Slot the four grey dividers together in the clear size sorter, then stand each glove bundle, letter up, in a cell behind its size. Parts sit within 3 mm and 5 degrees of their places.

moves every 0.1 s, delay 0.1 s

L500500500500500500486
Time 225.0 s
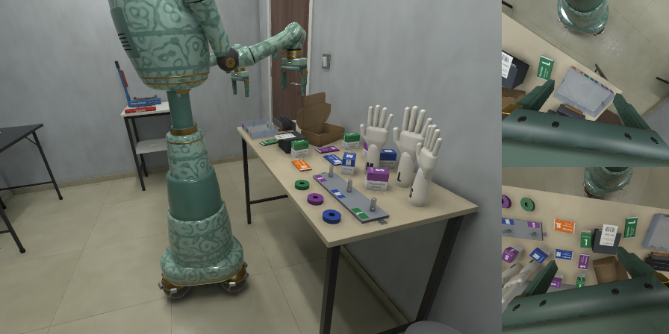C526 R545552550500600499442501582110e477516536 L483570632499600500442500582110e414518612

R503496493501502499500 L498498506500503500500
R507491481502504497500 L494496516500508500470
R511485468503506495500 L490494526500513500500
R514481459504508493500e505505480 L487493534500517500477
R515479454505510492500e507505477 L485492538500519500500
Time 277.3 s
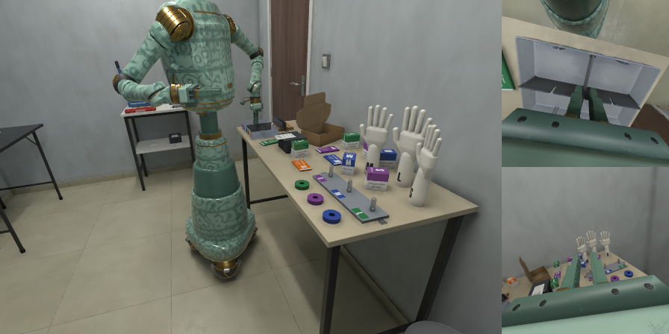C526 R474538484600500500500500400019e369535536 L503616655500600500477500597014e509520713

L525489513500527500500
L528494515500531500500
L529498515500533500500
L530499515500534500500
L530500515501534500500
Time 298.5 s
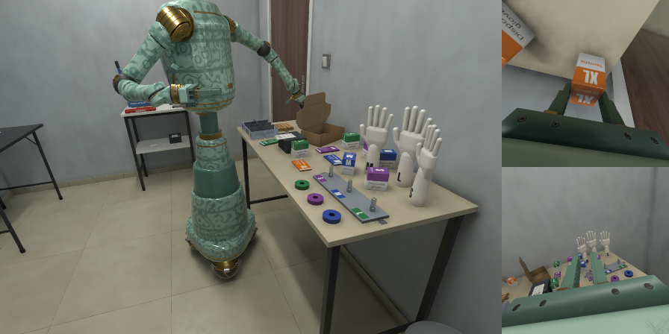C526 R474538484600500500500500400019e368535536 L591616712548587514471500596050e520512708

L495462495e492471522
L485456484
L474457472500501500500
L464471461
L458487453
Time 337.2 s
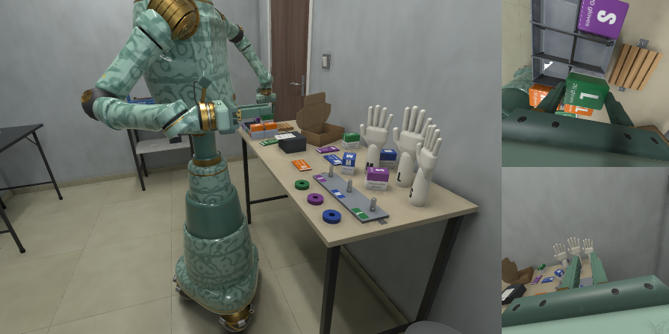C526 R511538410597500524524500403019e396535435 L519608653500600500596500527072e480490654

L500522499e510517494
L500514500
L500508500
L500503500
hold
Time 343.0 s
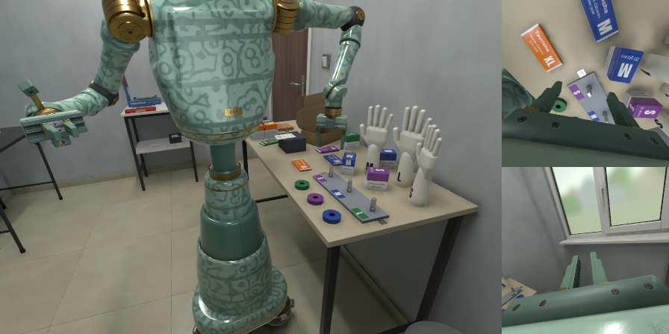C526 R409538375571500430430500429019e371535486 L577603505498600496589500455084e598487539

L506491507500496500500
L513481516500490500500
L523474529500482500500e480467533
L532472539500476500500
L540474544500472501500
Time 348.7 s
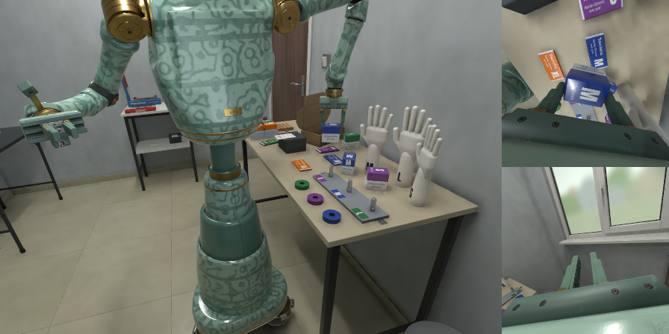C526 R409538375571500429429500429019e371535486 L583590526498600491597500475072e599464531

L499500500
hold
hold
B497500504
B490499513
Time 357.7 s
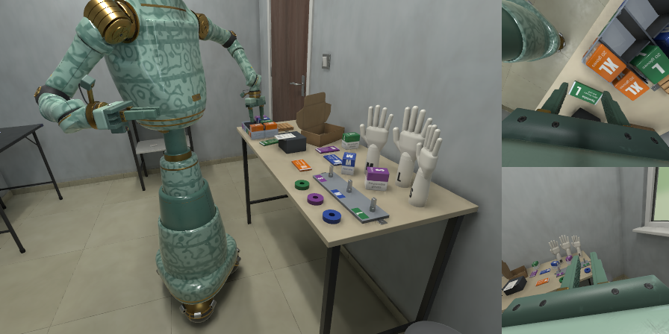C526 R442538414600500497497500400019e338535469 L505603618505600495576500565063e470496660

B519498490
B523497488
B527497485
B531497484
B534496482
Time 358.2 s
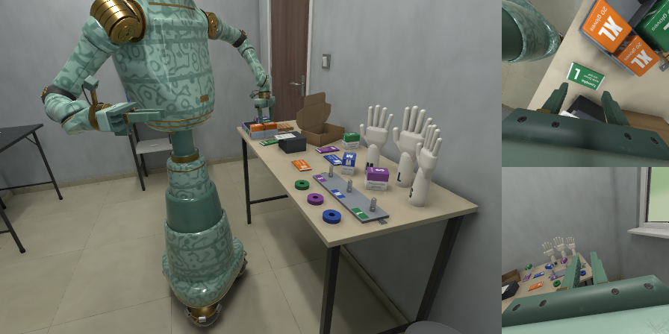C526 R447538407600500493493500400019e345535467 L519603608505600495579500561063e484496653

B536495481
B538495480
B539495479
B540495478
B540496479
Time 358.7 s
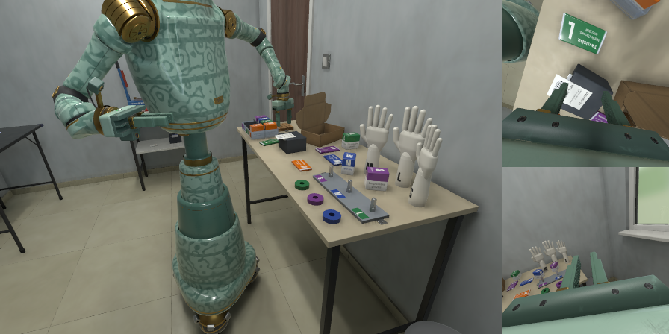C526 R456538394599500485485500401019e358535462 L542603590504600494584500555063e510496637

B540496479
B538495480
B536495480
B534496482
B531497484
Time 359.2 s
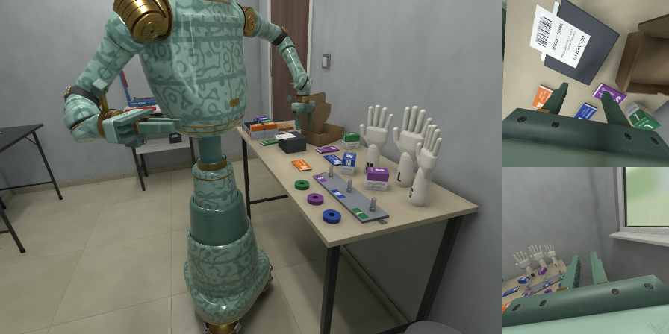C526 R463538381598500478478500402019e370535456 L564603570504600494588500548063e535496619

B528497486
B524497487
B520498489
B515498492
B510499495
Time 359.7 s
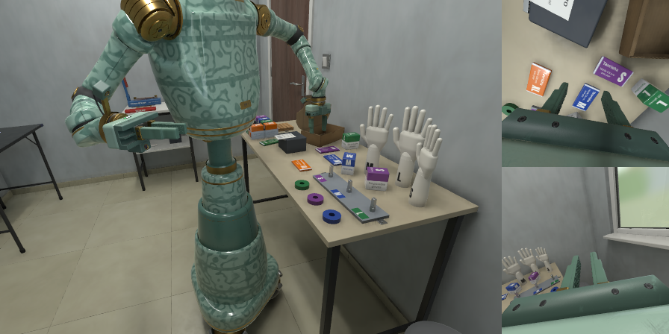C526 R467538372596500473473500404019e379535451 L577603556503600494590500544063e552496606

hold
hold
hold
hold
hold
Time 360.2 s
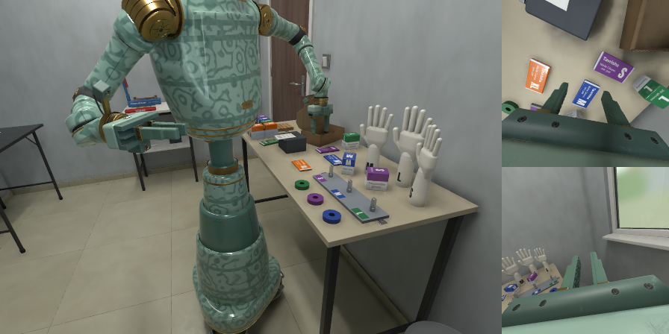C526 R467538372596500473473500404019e380535450 L578603554503600494590500544063e555496603

hold
hold
L501500501500499500500
L510500505500492500500
L521501510501483501500
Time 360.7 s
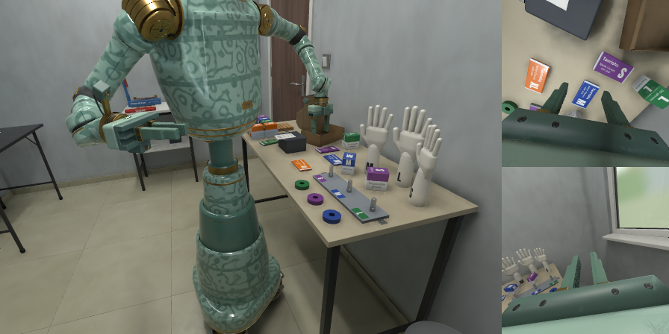C526 R467538371596500473473500404019e380535450 L579603555503600494589500545063e555496603

L532501515501474501500
L538502518501469501500
L541501520501467501500
L541502520501466501500
L542501520501466501500
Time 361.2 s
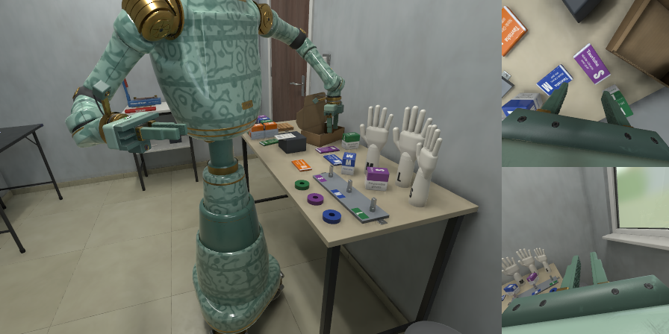C526 R467538371596500473473500404019e380535450 L595604562503600497560500580063e556500602

L541502521501466502500
L541502520500467501500
L540504519500468501500
L533506516501473501500
L524508512501480501500
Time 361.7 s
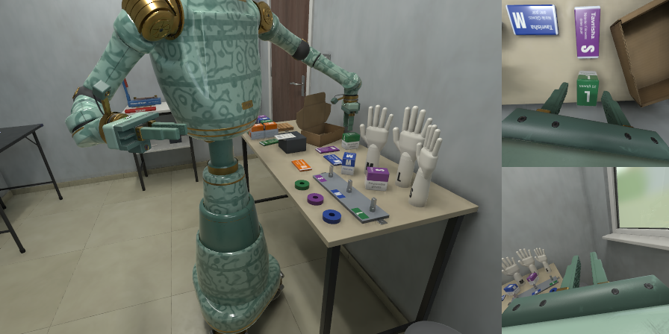C526 R467538371596500473473500404019e380535450 L619606574501600499496501600063e558512594

L513506506501489500500
hold
L500500501
hold
hold
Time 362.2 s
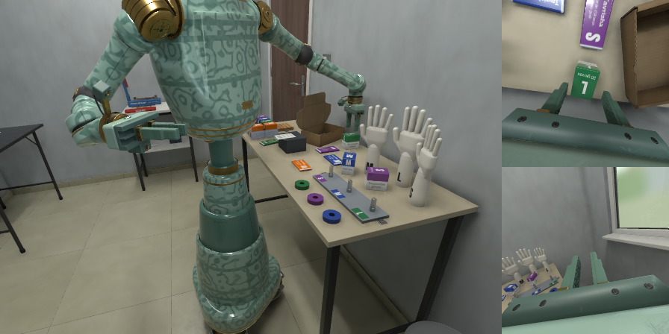C526 R467538371596500473473500404019e380535450 L623608576500600500482500598063e561518587

hold
L500508499500501500500
L500515499
L500520499
L500519499
L500515499
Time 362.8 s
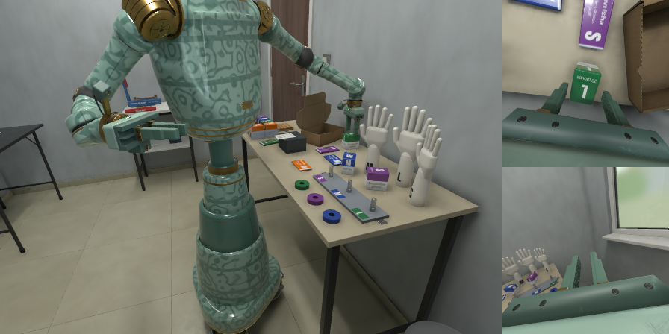C526 R467538371596500473473500404019e380535450 L623614576500600500483500599063e561522584

L500509500
hold
hold
hold
hold
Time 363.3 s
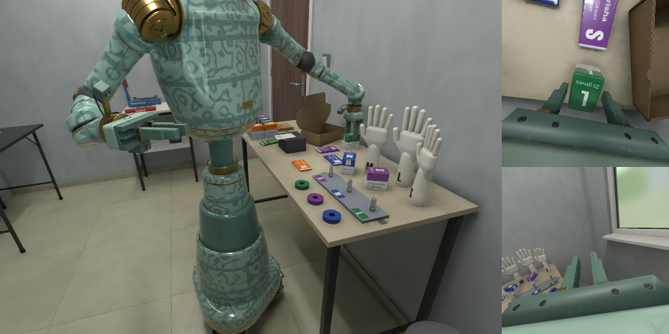C526 R467538371596500473473500404019e380535450 L623618576500600500483500599063e562525580

L500500500500500500486
hold
hold
hold
L500497500
L500491500
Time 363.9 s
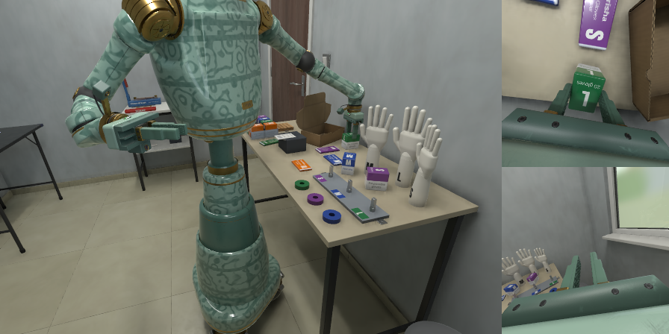C526 R467538371596500473473500404019e380535450 L623618576500600500483500599050e562525580

L495482499500502499500
L486474495500506500500
L475471491500511500500
L466472487500516500500
L461475484499518501500
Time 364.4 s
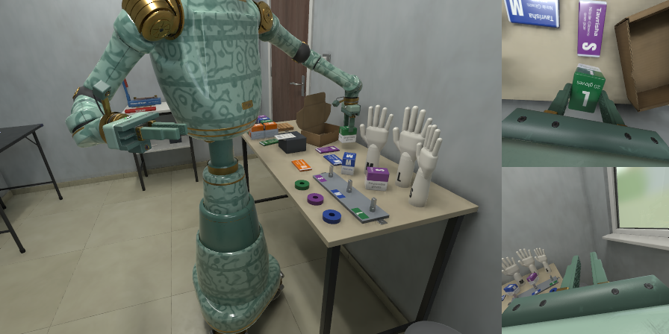C526 R468538371596500473473500404019e380535450 L618608574501600501492500600050e559515592

L459477483499518501500
L459479484500519501500
L458479484500519501500
L459480484500518501500
L460481485500518501500
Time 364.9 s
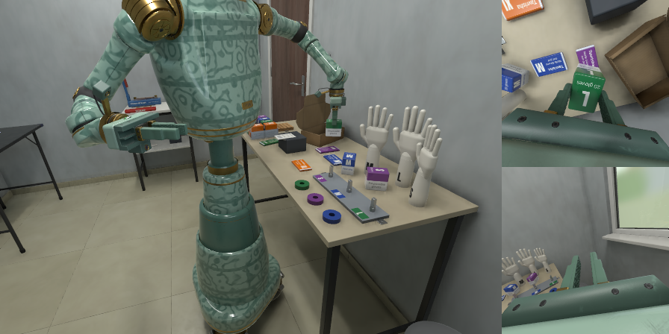C526 R467538371596500473473500404019e380535450 L595595565501600500528499596050e557493603

L465485487500516501500
L473492490499512501500
L483498493499508501500
hold
L498500499
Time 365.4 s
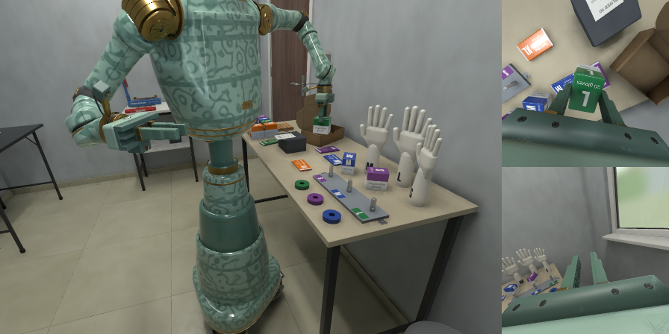C526 R467538371596500473473500404019e380535450 L581590559501600500549500587050e558482603

hold
hold
B500500503
B501498510
B502496521
B504494533
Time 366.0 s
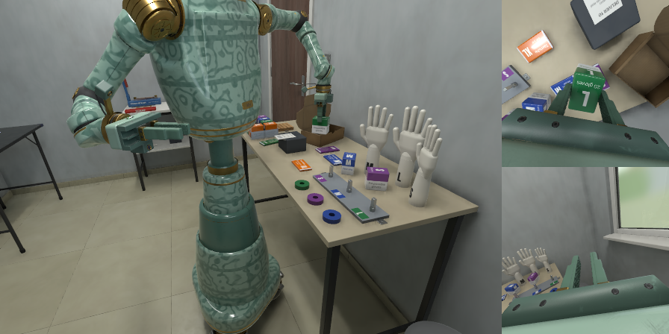C526 R470538371597500475475500403019e381535449 L580591561500600499547500588050e557482604

B505492544
B505490553
B506489561
B507488568
B508487574
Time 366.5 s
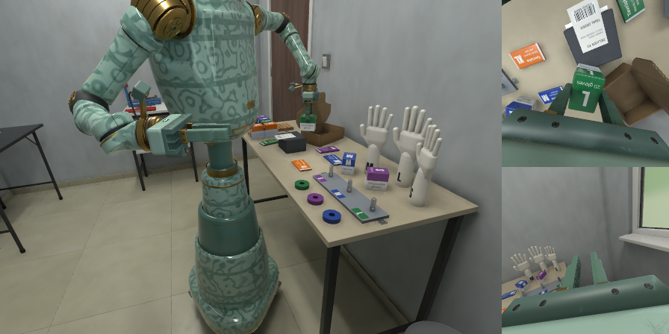C526 R493538368600500493493500400019e390535430 L566590576500600499530500596050e537482612

B509487577
B509486579
B509486579
B509486578
B508487575
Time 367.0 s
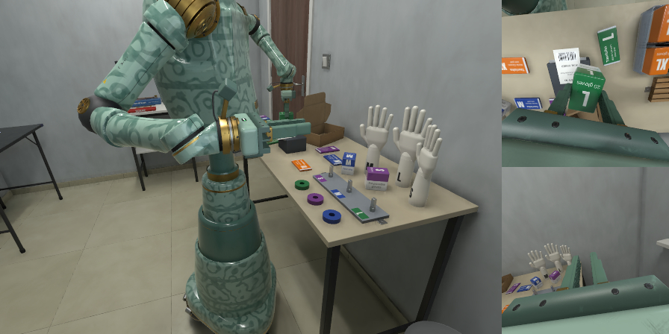C526 R530538373598500522522500402019e413535402 L539590592500600500501500600050e502482619

L500500500501500500500 B507488570
B507489563
B506490555
B505492546
B504494536
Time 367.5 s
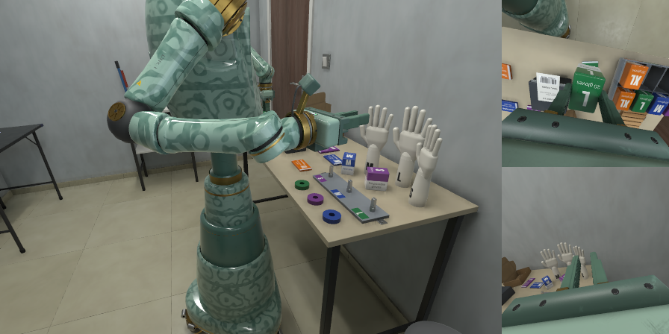C526 R555538383590500543543500410019e438535385 L517591599500600500479500598050e470482617

B502495525
B501497513
L500499500
hold
hold
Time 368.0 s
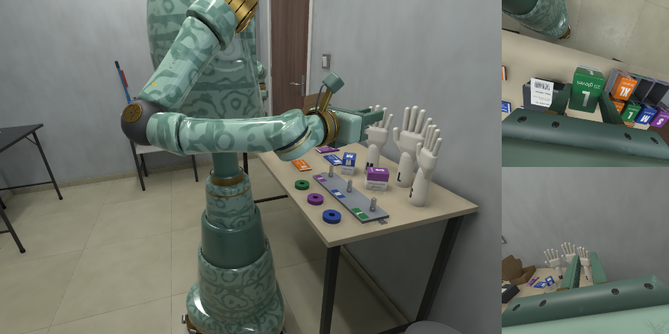C526 R564538388587500550550500413019e447535380 L508590600500600501471500596050e461482614

hold
hold
L497499510
L495500523
L492500535
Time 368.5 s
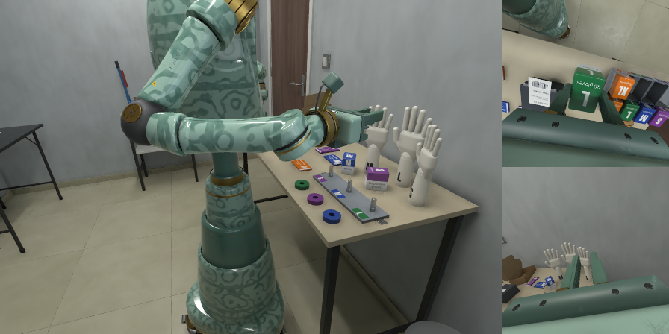C526 R564538388587500550550500413019e447535380 L508590603500600500471500596050e461481614

L490500542
L488500546
L488500547
L489499548
L489500548
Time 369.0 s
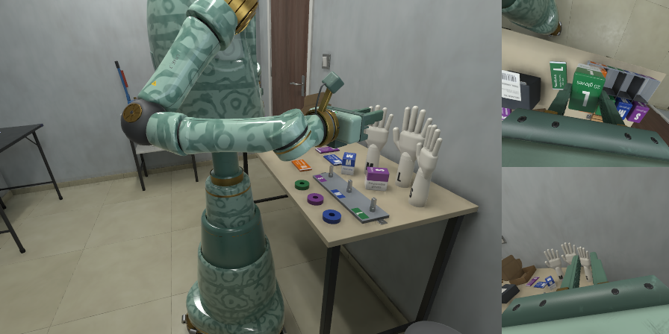C526 R564538388587500550550500413019e447535380 L502591627500600500471500596050e461477614

L489502547
L490504543
L493508532
L496512519
L498509508
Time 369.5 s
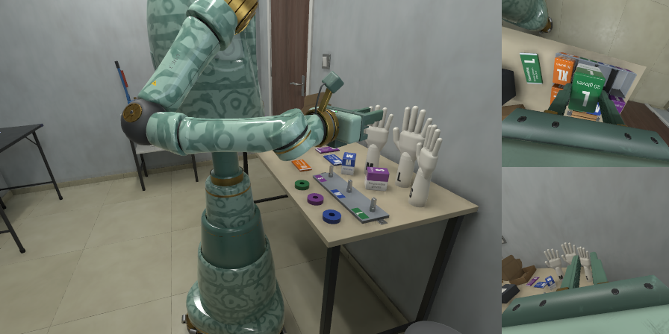C526 R564538388587500550550500413019e447535380 L497593647501600500471500596050e460485614

L500503502
hold
hold
hold
hold
hold
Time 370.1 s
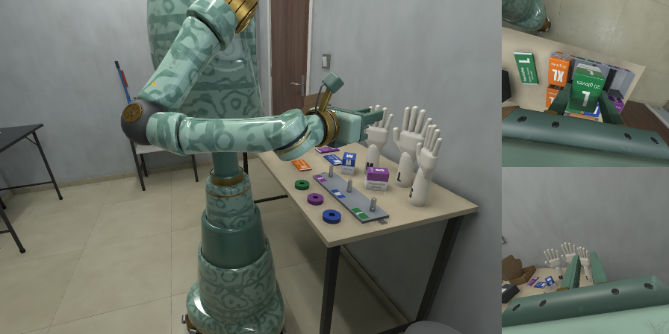C526 R564538388587500550550500413019e447535380 L497595649500600501471499596050e460489614

L503503497500501500500
L506509495500502500500
L505520496
L502529499
L500531500
L501528501
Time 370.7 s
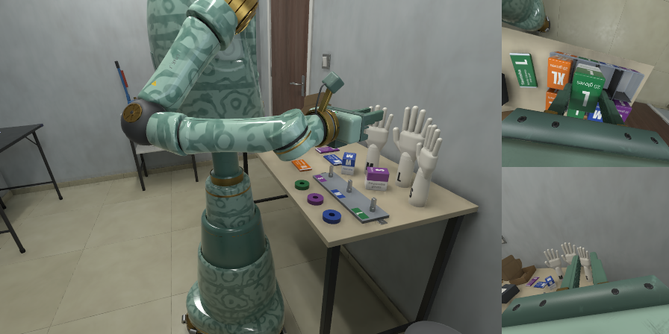C526 R564538388587500550550500413019e447535380 L499603648500600500473500596050e460498612

L501524500
L500521499
L500515500
L500509500
hold
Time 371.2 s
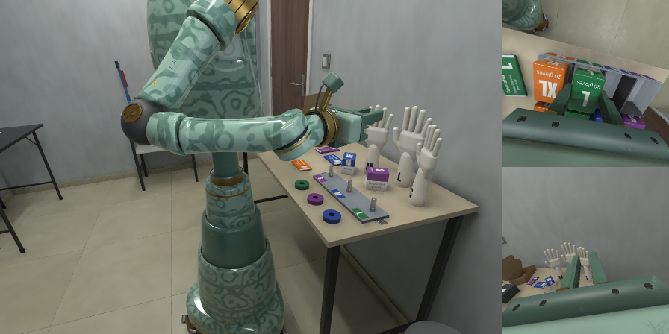C526 R564538388587500550550500413019e447535380 L499615648500600500473500596050e463512608

L500500499
hold
hold
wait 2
L500499499
hold
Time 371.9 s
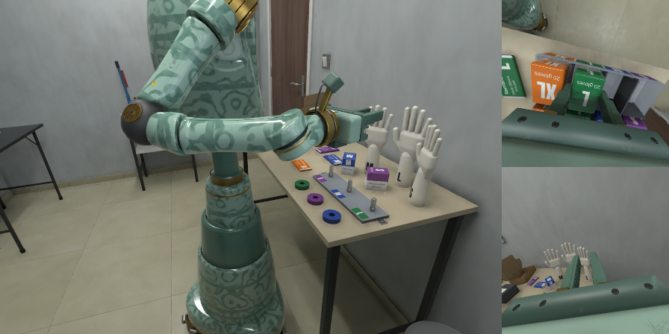C526 R564538388587500550550500413019e447535380 L499617647500600501473499596050e463512608

L500500499
hold
hold
L500499500500500500503
hold
L500497500
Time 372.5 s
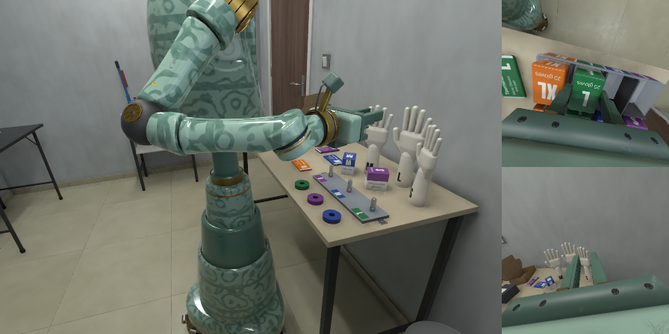C526 R564538388587500550550500413019e447535380 L499617647500600501473499596053e463512608

L500487499
L502476497
L508475488500502498500
L517480476500504497500
L526489461501506496500
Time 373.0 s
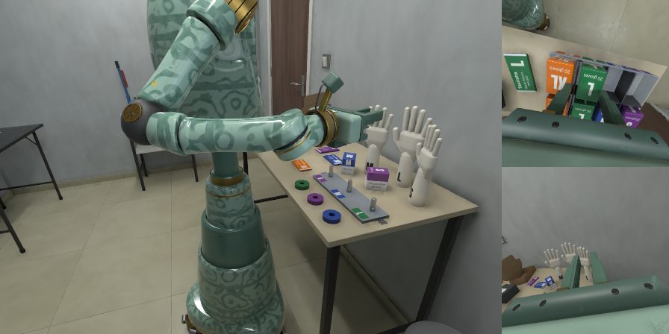C526 R564538388587500550550500413019e447535380 L500609645501600501474499597053e460503611

L534495451501507495506
L538499446500507495500
L539499445500508494506
L539499445501508494500
L539499445501508494500
